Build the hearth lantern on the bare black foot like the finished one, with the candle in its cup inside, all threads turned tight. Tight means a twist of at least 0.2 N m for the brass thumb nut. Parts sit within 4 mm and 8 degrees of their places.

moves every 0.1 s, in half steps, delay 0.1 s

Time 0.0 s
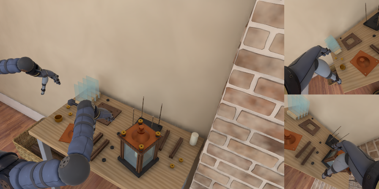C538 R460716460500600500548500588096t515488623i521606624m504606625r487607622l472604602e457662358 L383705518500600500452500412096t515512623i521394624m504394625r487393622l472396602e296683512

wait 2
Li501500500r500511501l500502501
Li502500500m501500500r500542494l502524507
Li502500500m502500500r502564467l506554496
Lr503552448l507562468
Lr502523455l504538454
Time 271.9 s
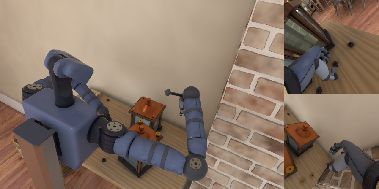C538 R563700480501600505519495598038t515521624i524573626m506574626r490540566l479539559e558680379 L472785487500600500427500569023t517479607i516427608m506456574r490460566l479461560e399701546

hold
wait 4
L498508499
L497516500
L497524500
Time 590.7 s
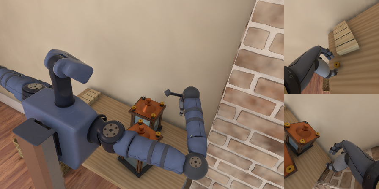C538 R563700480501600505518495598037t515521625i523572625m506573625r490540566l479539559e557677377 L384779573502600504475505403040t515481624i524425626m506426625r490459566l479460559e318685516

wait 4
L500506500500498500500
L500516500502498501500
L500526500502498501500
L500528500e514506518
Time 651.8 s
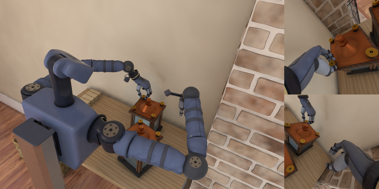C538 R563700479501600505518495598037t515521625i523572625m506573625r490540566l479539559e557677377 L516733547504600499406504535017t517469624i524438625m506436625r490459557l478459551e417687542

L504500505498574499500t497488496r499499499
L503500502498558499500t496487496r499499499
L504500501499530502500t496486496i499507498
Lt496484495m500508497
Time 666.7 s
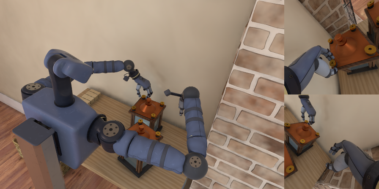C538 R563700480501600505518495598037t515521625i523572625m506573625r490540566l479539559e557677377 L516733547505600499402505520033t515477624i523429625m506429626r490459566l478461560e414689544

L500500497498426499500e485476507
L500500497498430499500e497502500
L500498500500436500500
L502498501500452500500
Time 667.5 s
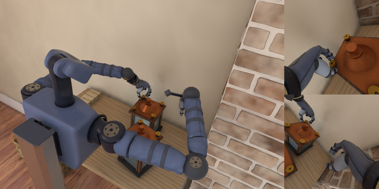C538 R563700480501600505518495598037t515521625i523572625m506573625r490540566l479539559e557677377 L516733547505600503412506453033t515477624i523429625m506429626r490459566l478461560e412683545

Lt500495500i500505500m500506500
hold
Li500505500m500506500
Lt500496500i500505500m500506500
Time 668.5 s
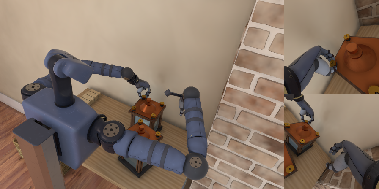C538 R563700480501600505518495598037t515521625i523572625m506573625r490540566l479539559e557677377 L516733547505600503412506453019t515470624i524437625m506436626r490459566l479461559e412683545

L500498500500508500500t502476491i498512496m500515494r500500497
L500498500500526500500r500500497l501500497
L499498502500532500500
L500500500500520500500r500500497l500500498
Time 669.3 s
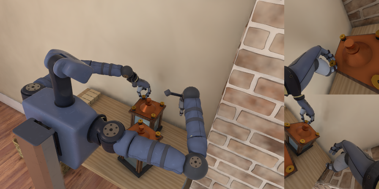C538 R563700480501600505518495598037t515521625i523572625m506573625r490540566l479539559e557677377 L516733547505600502405506469017t518470624i524438625m506438625r490460559l479461553e410684545

Lt500466484i497517493
Lm499518492r499499499l500499499
Li497516494r499499499
L500500497
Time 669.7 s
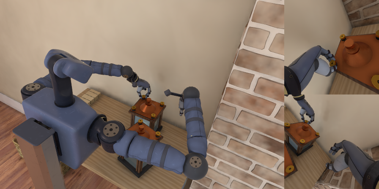C538 R563700480501600505518495598037t515521625i523572625m506573625r490540566l479539559e557677377 L517733547505600502405506469016t516469624i523439625m506437626r490458557l478459551e410684545

Lt500472489i498513495m501515493r500499499l500499499
Lt500477491i498511496m501514494
Lt500475490r500499499
Lt500471488i498514495m500516493
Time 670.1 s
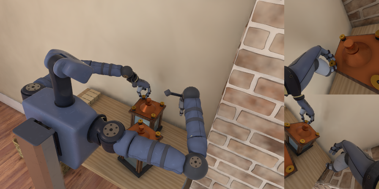C538 R563700480501600505518495598037t515521625i523572625m506573625r490540566l479539559e557677377 L516733547505600502405506469016t516469624i524439625m506437626r490457556l478458551e410684545

L498500499500502500500t501466485i497516494m500518491
L498500499500516500500
L498500499500530500500
L500500500498524499500
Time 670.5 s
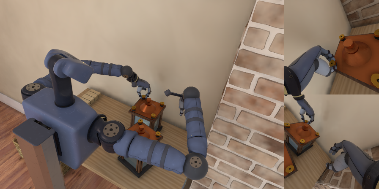C538 R563700480501600505518495598037t515521625i523572625m506573625r490540566l479539559e557677377 L516733547505600502403506477016t516469624i523439625m507437626r490457556l478458550e410685545

hold
L500500500500502500500
hold
hold
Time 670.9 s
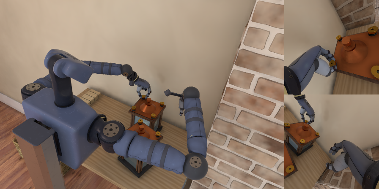C538 R563700480501600505518495598037t515521625i523572625m506573625r490540566l479539559e557677377 L516733547506600501401506484016t516469624i523439625m507437626r490457556l478458550e410686545

hold
L500500500500530500500
L500500500500554500500
L500500500500540500500
L500500500500516500500
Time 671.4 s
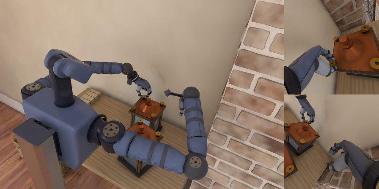C538 R563700480501600505518495598037t515521625i523572625m506573625r490540566l479539559e557677377 L516733547506600500400506504016t516470624i523439625m507437625r490457556l478458550e410688545

hold
hold
hold
L500500500500530500500t498466485m499517492
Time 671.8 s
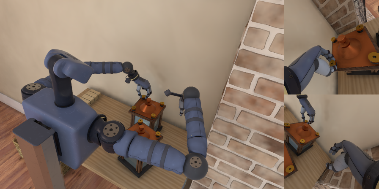C538 R563700480501600505518495598037t515521625i523572625m506573625r490540566l479539559e557677377 L516733547506600499401506510016t517470624i523439625m507438625r490457556l478458550e411689545

L500500500500554500500
L501500498500540500500
L501500498500516500500
hold
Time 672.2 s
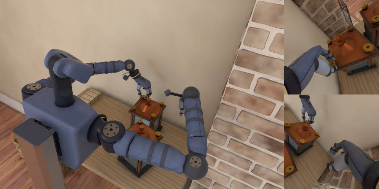C538 R563700480501600505518495598037t515521625i523572625m506573625r490540566l479539559e557677377 L516733547505600498407505535016t518470624i523438625m507438625r490457556l478458550e416691542

hold
L500500500500530500500
L500500500500554500500t496466484
L501500498500540500500
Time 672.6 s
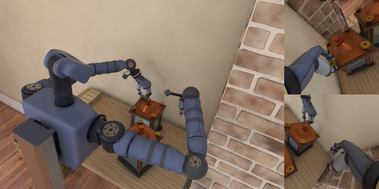C538 R563700480501600505518495598037t515521625i523572625m506573625r490540566l479539559e557677377 L516733547504600496415506553016t519470624i523438625m506438625r490457556l478458550e421692540

hold
L500500497501504498500
Lt493466484m499515493
hold
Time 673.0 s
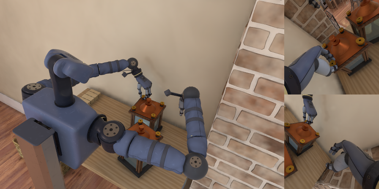C538 R563700480501600505518495598037t515521625i523572625m506573625r490540566l479539559e557677377 L516733547505600496419506558016t519470624i523438625m506439625r490457556l478458550e423692539

hold
L501500498500514500500
L501500498500524500500t492466484
L501500498500518500500
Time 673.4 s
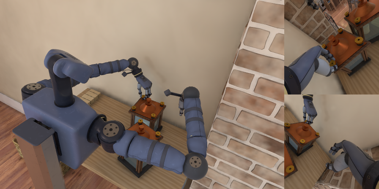C538 R563700480501600505518495598037t515521625i523572625m506573625r490540566l479539559e557677377 L516733547504600496424506564016t519470624i522438625m505439625r490457556l478458550e426691537

hold
Lt490466484i499517493
hold
hold
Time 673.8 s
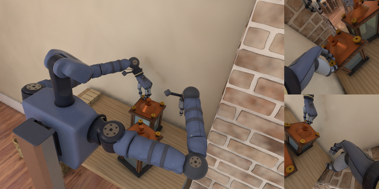C538 R563700480501600505518495598037t515521625i523572625m506573625r490540566l479539559e557677377 L516733547504600496425506566016t519470624i524438625m505439625r490457556l478458550e427691537

L501500498502512501500t490466484i497515494
L503500500502522501500i497512495m500516492
L504500501500518500500
hold
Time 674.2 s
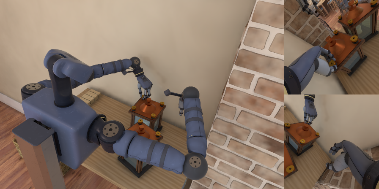C538 R563700480501600505518495598037t515521625i523572625m506573625r490540566l479539559e557677377 L516733547503600495432505573015t518469624i525441624m505438625r490457556l478458550e431690534

hold
L504500501501514498500e523484485
L504500501501524498500
Lt490467484i497511496m501518492
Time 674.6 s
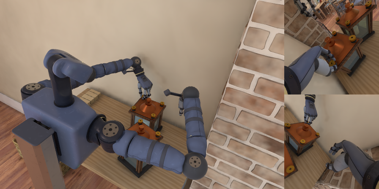C538 R563700480501600505518495598037t515521625i523572625m506573625r490540566l479539559e557677377 L516733547503600495439506579014t518469624i525441624m504438625r490457556l478458550e436687531

L506498499502508501500
hold
hold
L504500498
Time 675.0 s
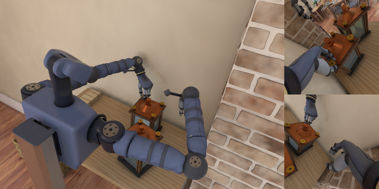C538 R563700480501600505518495598037t515521625i523572625m506573625r490540566l479539559e557677377 L516733547503600495441505581015t518469624i525440625m505437626r490457556l478458550e438686529

hold
Lt496475490i498510496m500514494
Lt496491497i499503499m501505498
Lt500501500i500499500m500499500
Lt498502500i500497500m500497500
Lt497503500i500496500m500496500
Lt497503500i500495500m500495500
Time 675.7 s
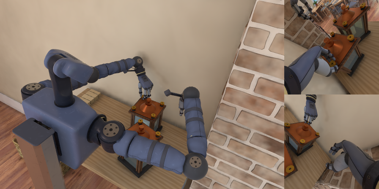C538 R563700480501600505519495598037t515521625i523572625m506573625r490540566l479539559e557677377 L516733547503600495442505581021t521473624i525437625m505435626r490457556l478458550e438686529

Lt495505500i500493501m501494500r500502504l500502504
Lt495505500i499494501r500501503l501503504
Lt496503500m501497500r500502507l500501504
Lt499501500r500501504l500500502
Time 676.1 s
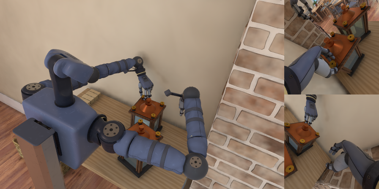C538 R563700480501600505519495598037t515521625i523572625m506573625r490540566l479539559e557677377 L517733547503600495442505581032t516478624i524431625m505430626r490459559l478460554e439686529

L499500502500496500500t500499500i500499500l500500502
L499500502500480500500r500500502e452508534
L499500502500462500500r500500502l501500502
L494500501500444500500r500500502
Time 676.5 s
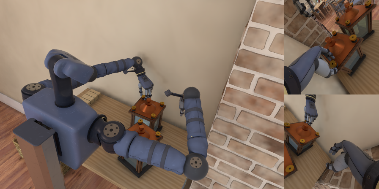C538 R564700479501600505519495598037t515521625i523572625m506573625r490540566l479539559e557677377 L517733547503600496430505572033t515477624i524429626m506429626r490460563l478460556e430688535

L496498499501428498500r500500502l500500502
L497498498501420498500r500500502l500500502e416484543
L499498494498422499500
L501500496498424499500
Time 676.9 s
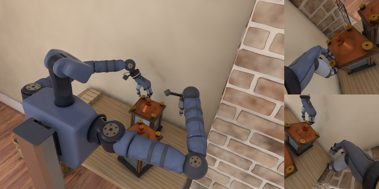C538 R563700480501600505518495598037t515521625i523572625m506573625r490540566l479539559e557677377 L516733547504600499403504523033t515477624i524429626m506429626r490460566l478460559e413685544

L502500497498428499500l501501501
L501498496498430499500e492470504
L500500497498434499500
L500500500500440500500
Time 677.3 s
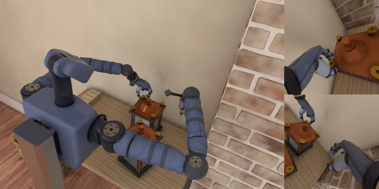C538 R563700480501600505518495598037t515521625i523572625m506573625r490540566l479539559e557677377 L516733546505600501404505472033t515477624i524429626m506429626r490460566l479461560e410679545

L502498501501454498500
hold
hold
hold
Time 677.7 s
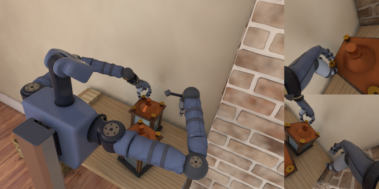C538 R563700479501600505518495598037t515521625i523572625m506573625r490540566l479539559e557677377 L517733546506600503412506453033t515477624i524429626m506429626r490460566l479461560e412677545

hold
hold
Lt500495500i500506500m500506500
hold
Li500506500m500506500
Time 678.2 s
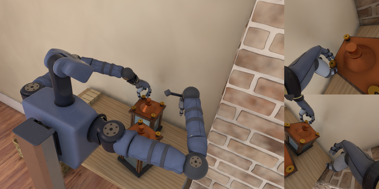C538 R563700480501600505518495598037t515521625i523572625m506573625r490540566l479539559e557677377 L517733546505600503412506454031t515477624i524430626m506430626r490460566l479461560e412677544

Lt500496500i500506500m501506500
Li500506500m501501499
L498500499t500496500i500506500
Lt500495499i499504499m499506498
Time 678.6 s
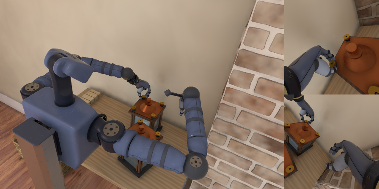C538 R563700480501600505518495598037t515521625i523572625m506573625r490540566l479539559e557677377 L517733547505600503412506454020t515472624i524438626m507435626r490460566l479461560e412677544

Lt502481494i498509496m499513496r500500498l500500498
Lt503475491i497512495m499516494r500500497
Lt503473489i497514494m499517493l501500497
L497500500500510500500t504470487i497515494m499518492r500500497l501499497
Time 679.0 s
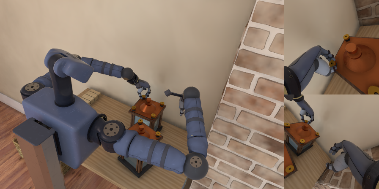C538 R563700480501600505518495598037t515521625i523572625m506573625r490540566l479539559e557677377 L517733546505600503412506454017t515470624i524440625m506436626r490460564l479461558e412677544

L497500500499528502500t504467485i497517493m499520491r500500497
L498500503500530500500r500500497l500500498
Lr500500497l500500498
L499500502500504500500t501468485m500518491l500500498
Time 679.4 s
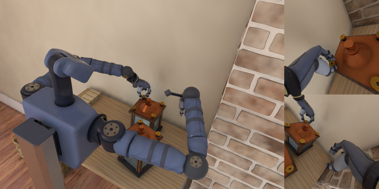C538 R563700480501600505518495598037t515521625i523572625m506573625r490540566l479539559e557677377 L517733546506600502405506469015t518469624i523439625m505437626r490460560l479461555e411679545

Lr500499497l500499498
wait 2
Lt499468486m499517492r500499498l500499498
L497500500500504500500
L497500500500518500500
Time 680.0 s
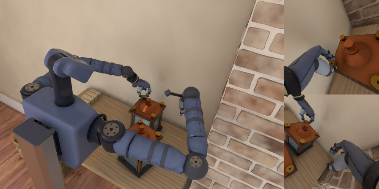C538 R563700480501600505518495598037t515521625i523572625m506573625r490540566l479539559e557677377 L517733547505600502405506469015t518469624i523439625m506437625r490459557l479459552e411679545

L499500502500530500500r499498499l500499500
L499500502500522500500
Lt497468485
L498500499500502500500
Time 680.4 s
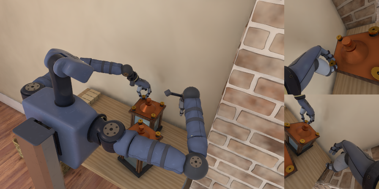C538 R563700480501600505518495598037t515521625i523572625m506573625r490540566l479539559e557677377 L517733547505600501401505484015t520469624i523439625m505438625r490457556l478458551e410680545

Lt495468486
hold
Lt494468486
L497500500500504500500
L497500500500514500500
